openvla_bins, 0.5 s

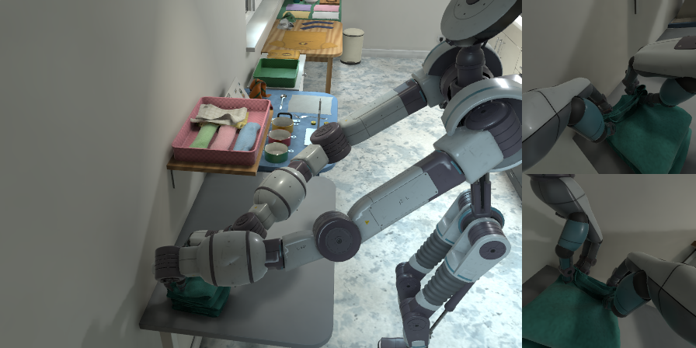R -218 295 1471, -34 75 57, -89 -45 7, 7, tips 22 47 152, 30 74 154, 6 74 154. L -262 350 1400, 23 73 65, 74 31 -60, 5, tips 23 -46 152, 31 -72 154, 6 -70 154. Base. Camera 1892, -1 -83 -56

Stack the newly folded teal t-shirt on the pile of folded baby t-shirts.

123 126 128 128 127 130 61 128 119 129 128 132 128 128 131 128 124 126 130 140 117 137 53 127 133 129 127 125 128 128 125 128 128 128 128
